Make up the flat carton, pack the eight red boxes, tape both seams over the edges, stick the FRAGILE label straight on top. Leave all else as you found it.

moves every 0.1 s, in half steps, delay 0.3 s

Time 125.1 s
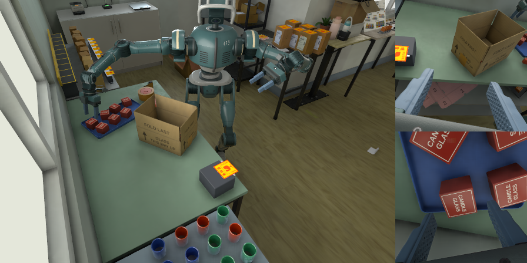C541 R355703507488597478588500452066e392637588 L568640488418550472467500594070e650645560

R500526500
hold
hold
R500500500498502501480
R500500500
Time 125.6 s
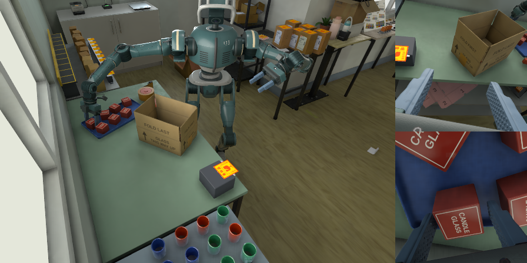C541 R353714505488597478588500452066e393641582 L568640488418550472467500594070e650645560

R501500502500500500500
hold
R500500500
hold
hold
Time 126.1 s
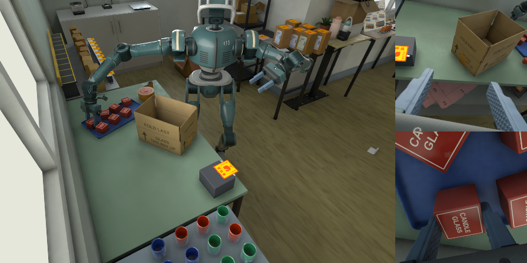C541 R353714506487597477587500451048e393641582 L568640488418550472467500594070e650645560

R504454498500498500500
R509412496500496500500
R529406491500486500500
R552424484501474502500
R567436478499466503500
R573442477499464503500
R578444477499462503500
